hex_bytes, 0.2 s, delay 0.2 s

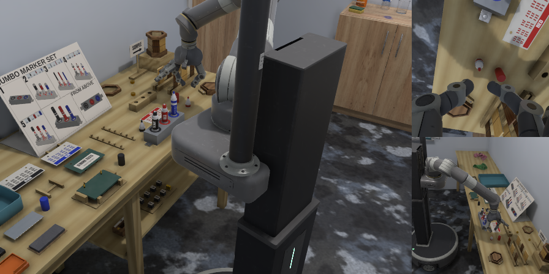R -44 795 1630, 0 99 17, -98 -4 20, 22, tips 0 -23 175, 30 125 157, 0 22 178, -30 123 158. Camera 1717, 2 55 84, 100 -4 0

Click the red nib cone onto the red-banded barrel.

80D7FC88B7F080C7EFD9C800800800800800800800800800800800800
